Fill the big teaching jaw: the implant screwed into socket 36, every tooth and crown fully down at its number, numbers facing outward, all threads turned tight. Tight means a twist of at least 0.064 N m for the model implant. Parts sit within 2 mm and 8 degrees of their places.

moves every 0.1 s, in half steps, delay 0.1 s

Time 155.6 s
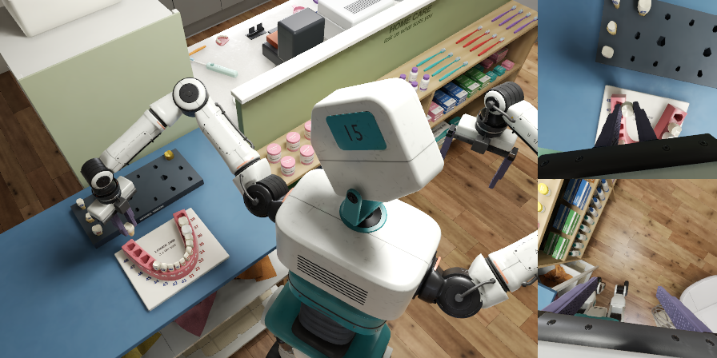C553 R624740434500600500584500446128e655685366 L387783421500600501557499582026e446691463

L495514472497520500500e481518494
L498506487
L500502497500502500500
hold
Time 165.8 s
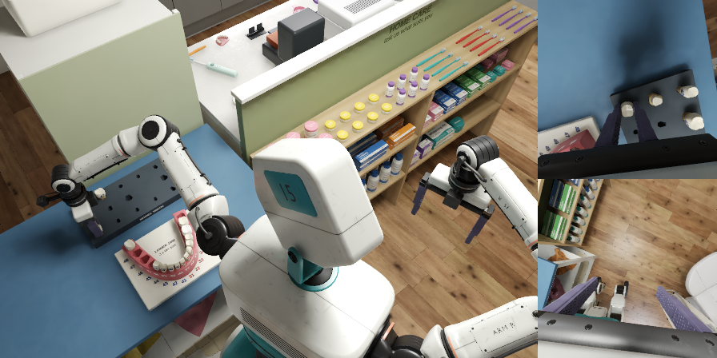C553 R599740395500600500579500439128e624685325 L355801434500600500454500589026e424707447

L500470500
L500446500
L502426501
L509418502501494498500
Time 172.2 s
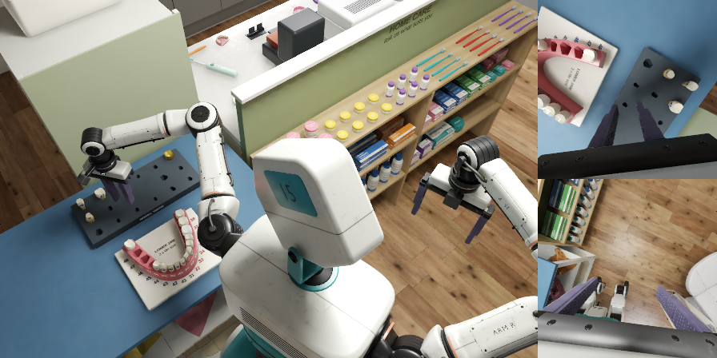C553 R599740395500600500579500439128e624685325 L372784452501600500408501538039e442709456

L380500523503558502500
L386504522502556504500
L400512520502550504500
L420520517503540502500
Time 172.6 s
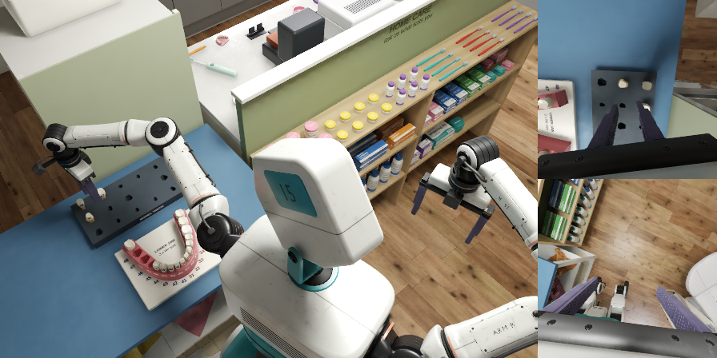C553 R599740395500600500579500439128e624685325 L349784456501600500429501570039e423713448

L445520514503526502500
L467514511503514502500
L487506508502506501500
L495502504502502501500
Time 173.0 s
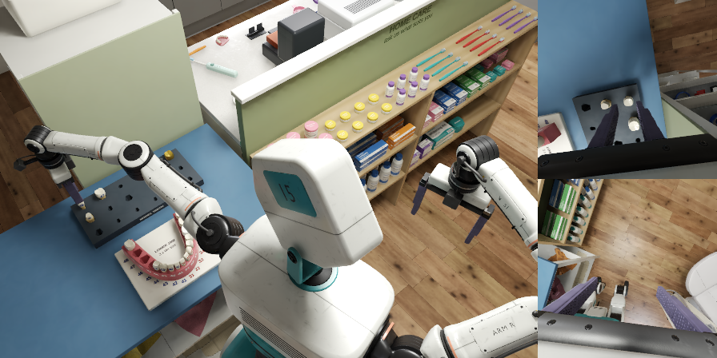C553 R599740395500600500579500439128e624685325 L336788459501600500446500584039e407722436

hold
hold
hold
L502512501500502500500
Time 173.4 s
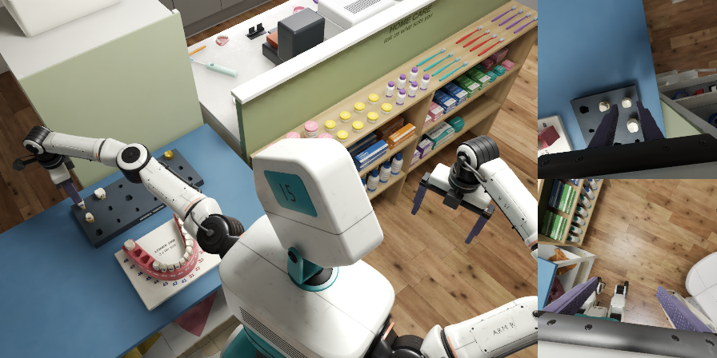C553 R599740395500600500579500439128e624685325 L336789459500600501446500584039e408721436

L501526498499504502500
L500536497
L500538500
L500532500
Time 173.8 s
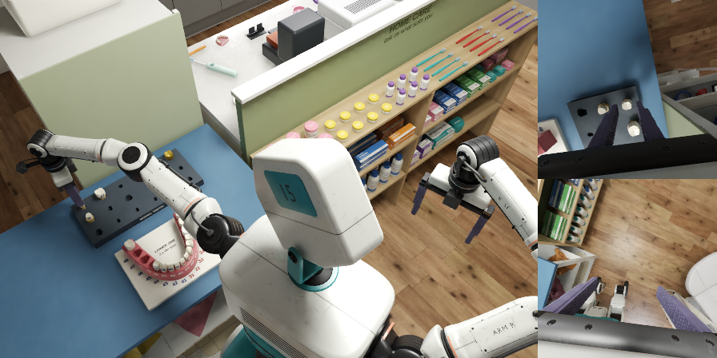C553 R599740395500600500579500439128e624685325 L336794459500600500448500585039e408722436

L500520500
L500512500
L500508500500500500461
hold
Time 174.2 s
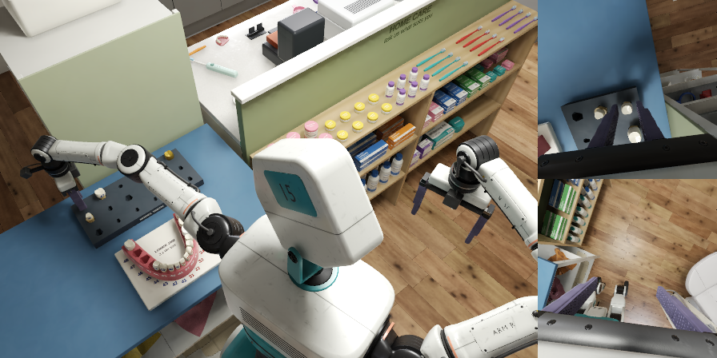C553 R599740395500600500579500439128e624685325 L336799459500600500448500585039e408723436

hold
hold
hold
hold
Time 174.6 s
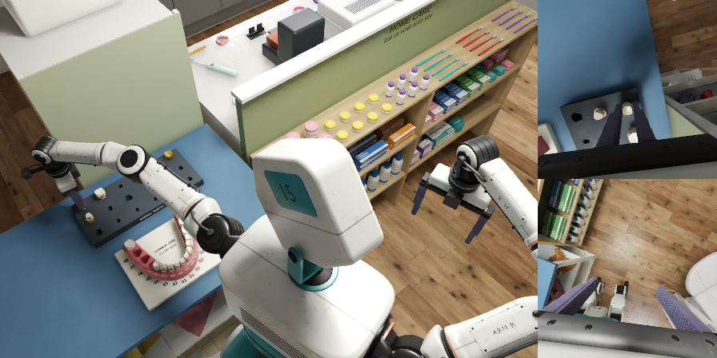C553 R599740395500600500579500439128e624685325 L336799459500600500448500585023e408723436

L500498500
L500486500
L500470500
L500446500
L501424498500502500500
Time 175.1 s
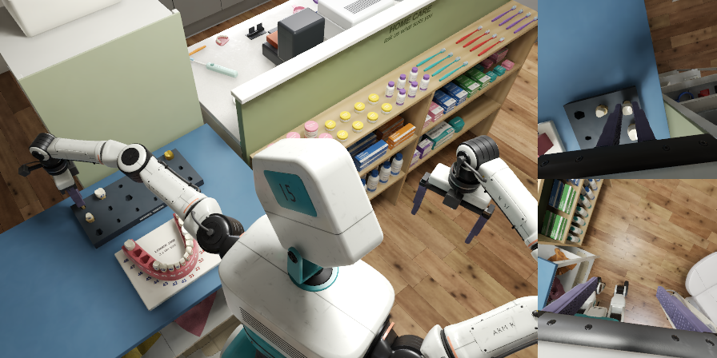C553 R599740395500600500579500439128e624685325 L336794459500600500448500585023e408722436

L510416493500504500500
L519422484500508500500
L536442469500516500500
L555466453498526499500
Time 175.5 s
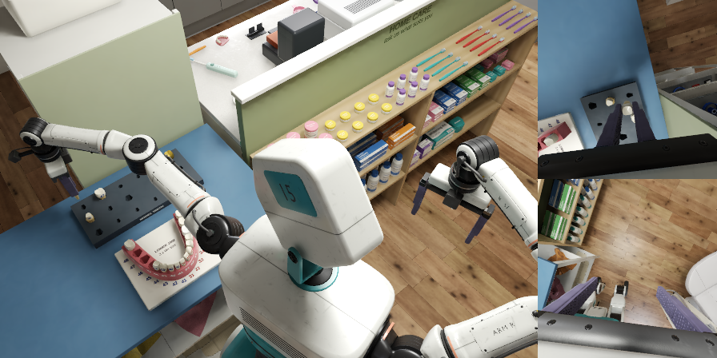C553 R599740395500600500579500439128e624685325 L339777456499600501452499588023e412718439

L571486441498532499500
L583498432497536498500
L591502425497540498500
L594502421497542498500
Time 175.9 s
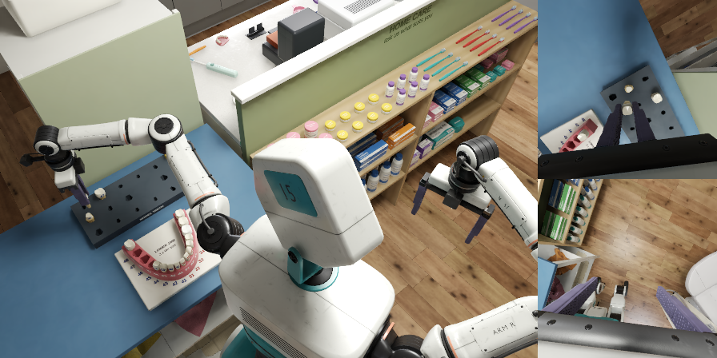C553 R599740395500600500579500439128e624685325 L355774443499600501475498597023e428710450

L595502419497544498500
L595500419497544498500e560486517
L595500419497544498500
L595502419497542498500
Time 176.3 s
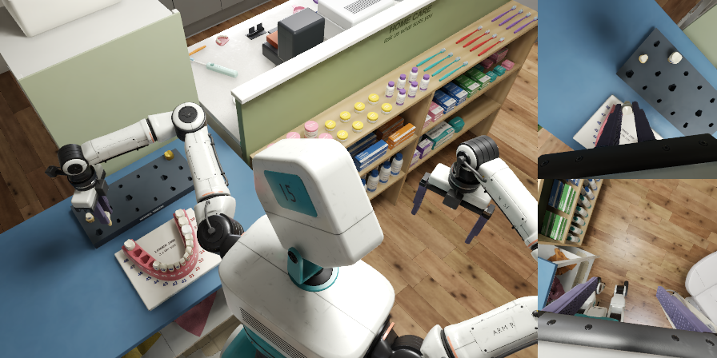C553 R599740395500600500579500439128e624685325 L375774426499600501507499600023e443705455

L595502419497542498500
L594502421497542498500
L584504428497538498500
L570506440497532498500
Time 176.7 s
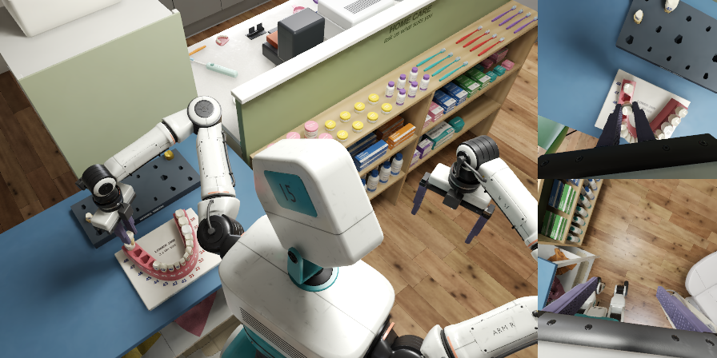C553 R599740395500600500579500439128e624685325 L395775410499600501538499593023e453701456

L549508457498524496500
L533508472500516497500
L516506485
hold
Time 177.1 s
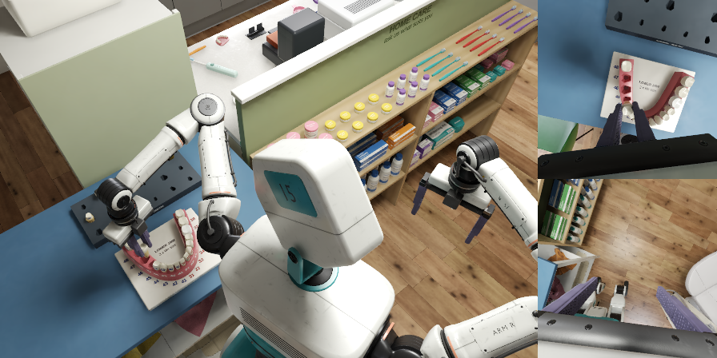C553 R599740395500600500579500439128e624685325 L405776401500600501552499586023e456698455

L500500500498500499500
hold
hold
L498514499
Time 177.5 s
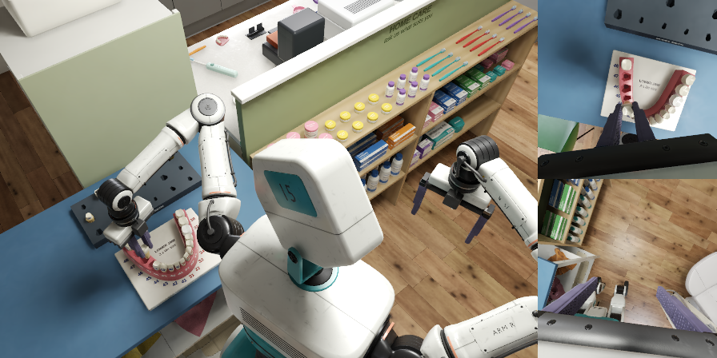C553 R599740395500600500579500439128e624685325 L405776401500600500552500586023e456698455

L500532497499500502500e493510502
L500548497e490510503
L500556500e484510501
L500552500
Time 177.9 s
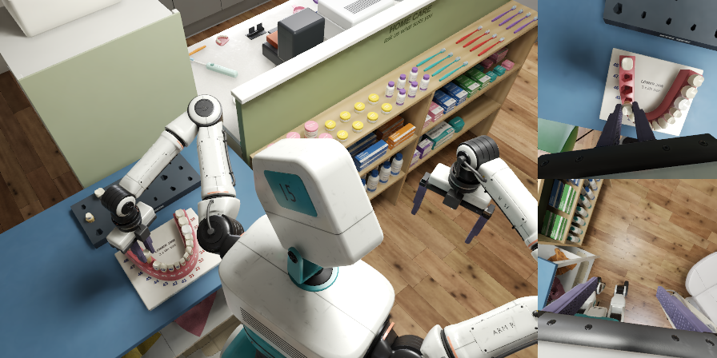C553 R599740395500600500579500439128e624685325 L405786401500600500552500586023e453700456

L500540500
L500530500
L500522500
L500516500
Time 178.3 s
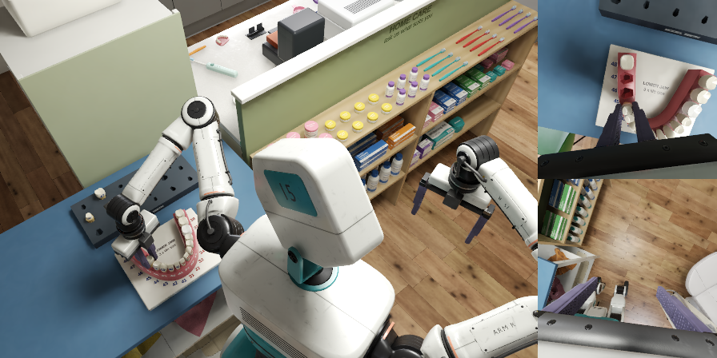C553 R599740395500600500579500439128e624685325 L405793401500600500552500586023e451701456

L500512500
L500508500
L500506500
hold
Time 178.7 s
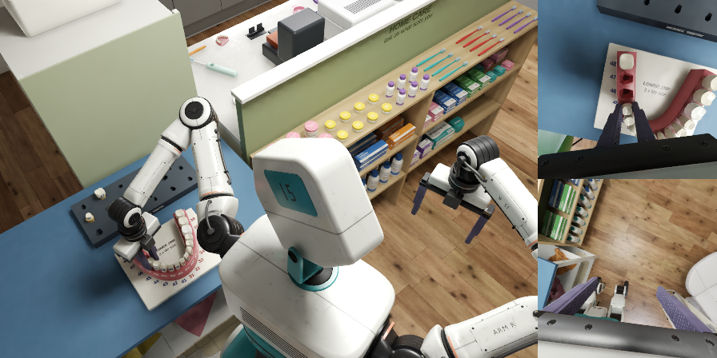C553 R599740395500600500579500439128e624685325 L405795401500600500552500586023e450701456

L498502499
hold
hold
L500500500
hold
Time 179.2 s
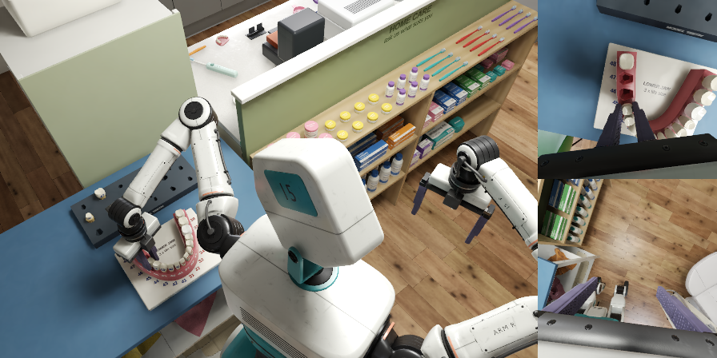C553 R599740395500600500579500439128e624685325 L405795401500600500552500586023e450701455

hold
hold
L500500500500500500511
hold
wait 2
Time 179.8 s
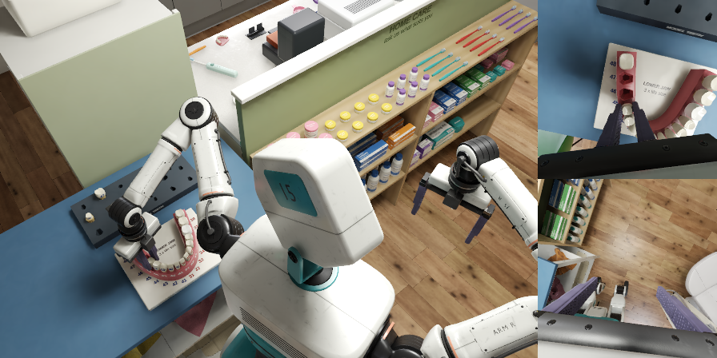C553 R599740395500600500579500439128e624685325 L405795401500600500552500586024e450701456

L500498500
L498486499
L498472499
L500456500
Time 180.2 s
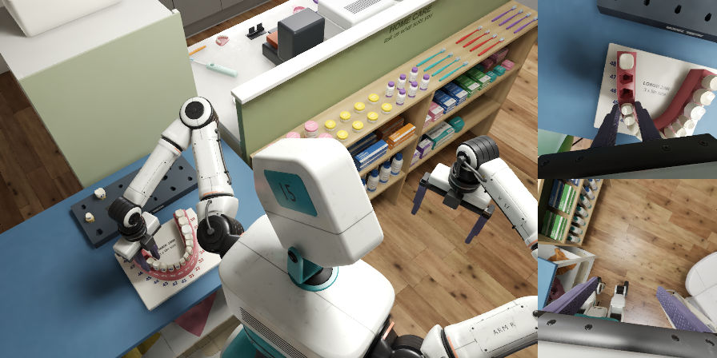C553 R599740395500600500579500439128e624685325 L405793401500600500552500586034e451701456

L499450502
L495464504500498500500
L487484510500494500503
L469496524501486498500
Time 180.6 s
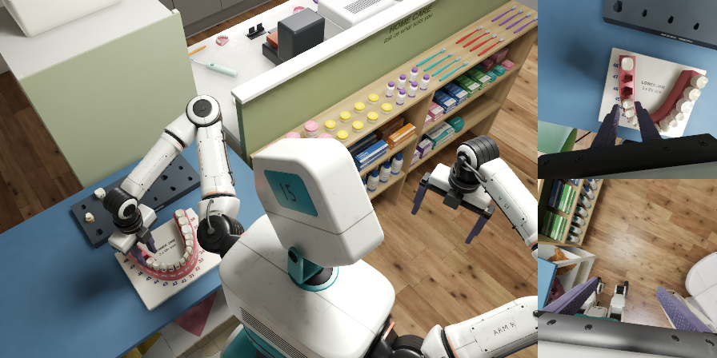C553 R599740395500600500579500439128e624685325 L404785401499600500551501586034e454700456

L451500539501478498500
L431500553500468500500
L414500565500460500500
L405500574500456500500
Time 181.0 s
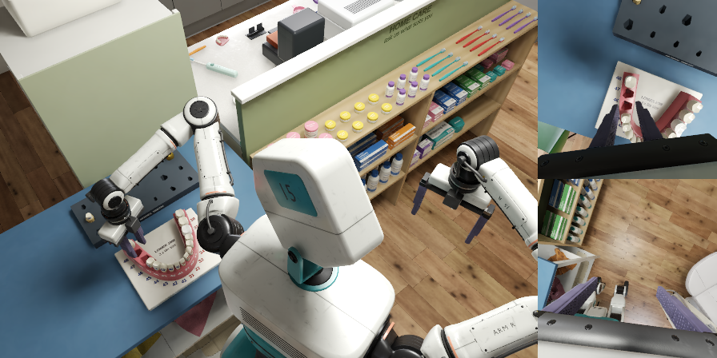C553 R599740395500600500579500439128e624685325 L392784411500600500533500594037e449703456

L399500575502454501500
L401502576500454503500
L400502578500452503500
L400500578502452501500
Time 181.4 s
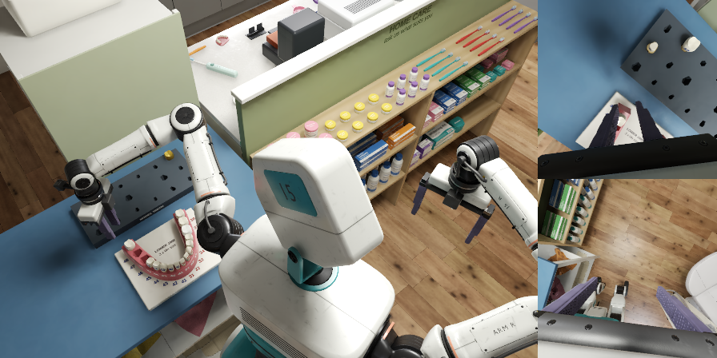C553 R599740395500600500579500439128e624685325 L373784425501600499504501600037e441707455

L403504573503456502500
L415512564503462502500
L431520553503468502500
L450520537500478503500
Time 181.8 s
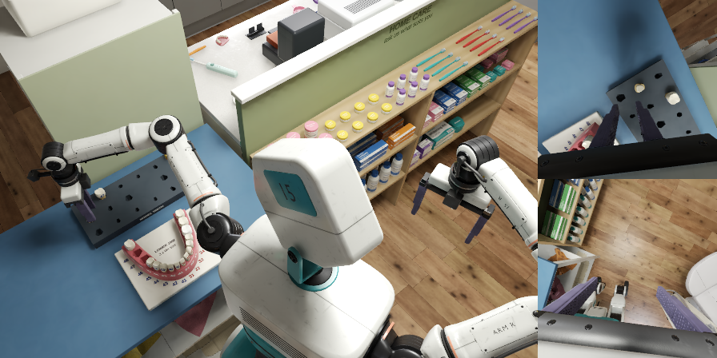C553 R599740395500600500579500439128e624685325 L351786442501600499468501595037e424714448

L470516523500486503500
L487508510
L496502502503498502500
hold
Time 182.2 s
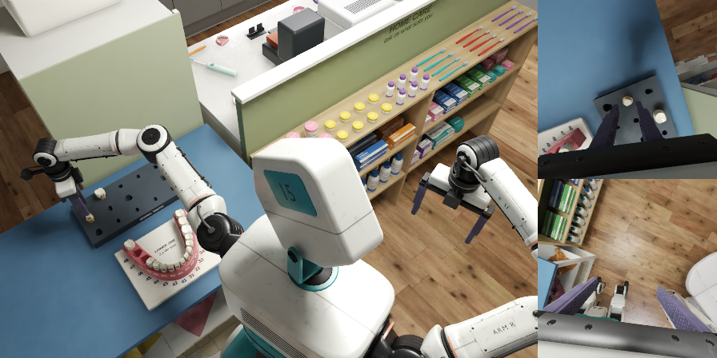C553 R599740395500600500579500439128e624685325 L346789446501600499460501592037e420716446

hold
L499514502500498500500
L499528502500494500500
L498536499
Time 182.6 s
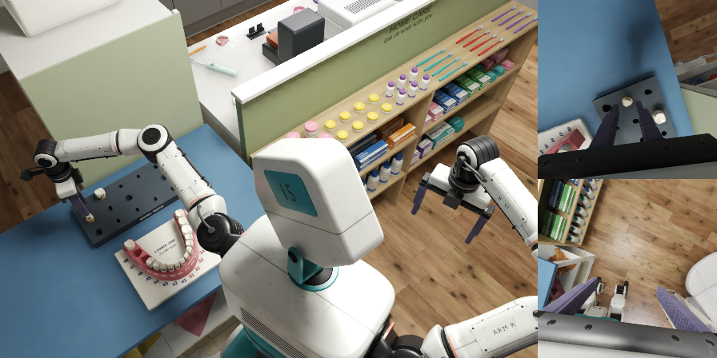C553 R599740395500600500579500439128e624685325 L346791446500600500459500591037e420716446

L498538499
L500532500
L502522501
L500512500
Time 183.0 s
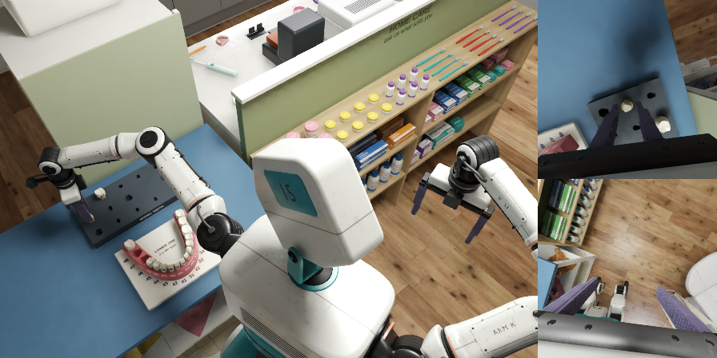C553 R599740395500600500579500439128e624685325 L345798446500600500457500590037e420717446

L500506500500500500463
L500504500
hold
hold
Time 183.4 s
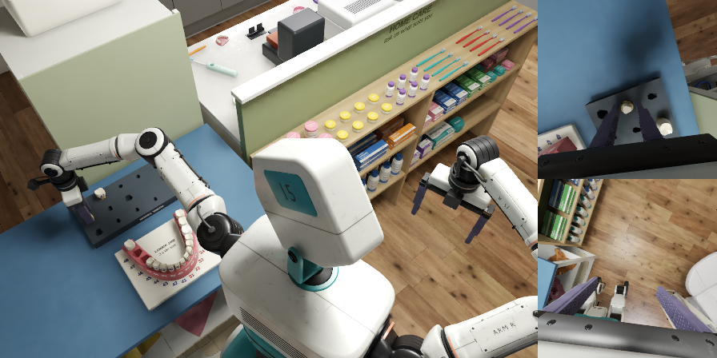C553 R599740395500600500579500439128e624685325 L346799446500600500457500590037e419718446

hold
hold
L500498500
L500486500
